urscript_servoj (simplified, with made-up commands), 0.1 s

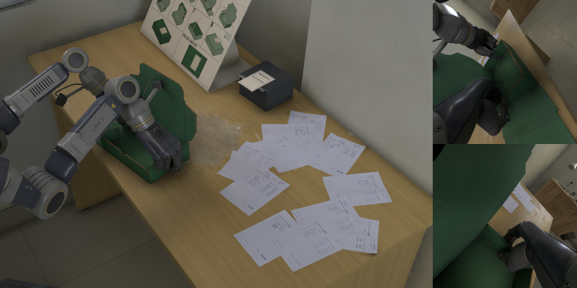R joints -38 41 16 69 -46 -102 81, 544 -82 21, 2 5 -100, 38 -92 -4, 3, tips 18 38 122, 22 57 124, 7 55 123, -10 43 56, -22 41 51. L joints 0 23 2 89 35 -85 -76, 531 112 14, 31 2 -95, -27 96 -7, 0, tips 15 -40 105, 19 -53 109, 7 -45 62, -10 -43 56, -22 -42 51. Torso joints 493. Base. Camera 65 -1042 1060, 41 62 -67, 84 -54 0
right: servoj([-0.6561, 0.7070, 0.2772, 1.1968, -0.8114, -1.7847, 1.4092])
right: rq_move(247)
right: set_thumb([0.018, 0.038, 0.122])
right: set_index([0.022, 0.057, 0.124])
right: set_middle([0.007, 0.055, 0.123])
right: set_ring([-0.010, 0.043, 0.056])
right: set_little([-0.022, 0.041, 0.051])
left: servoj([0.0018, 0.3961, 0.0360, 1.5525, 0.6069, -1.4749, -1.3330])
left: rq_move(255)
left: set_thumb([0.015, -0.040, 0.105])
left: set_index([0.019, -0.053, 0.109])
left: set_middle([0.007, -0.045, 0.062])
left: set_ring([-0.010, -0.043, 0.056])
left: set_little([-0.022, -0.042, 0.051])
set_torso([0.493])
set_base([0.000, 0.000, 0.0000])

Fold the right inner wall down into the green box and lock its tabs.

right: servoj([-0.6935, 0.6671, 0.2138, 1.1784, -0.9259, -1.7583, 1.5380])
right: rq_move(255)
right: set_thumb([0.017, 0.070, 0.104])
right: set_index([0.020, 0.040, 0.116])
right: set_middle([0.005, 0.044, 0.117])
right: set_ring([-0.010, 0.043, 0.055])
right: set_little([-0.021, 0.040, 0.052])
left: servoj([0.0015, 0.3964, 0.0352, 1.5489, 0.6031, -1.4731, -1.3336])
left: set_thumb([0.021, -0.061, 0.090])
left: set_index([0.024, -0.032, 0.090])
left: set_middle([0.007, -0.044, 0.063])
left: set_ring([-0.010, -0.042, 0.056])
left: set_little([-0.021, -0.041, 0.051])
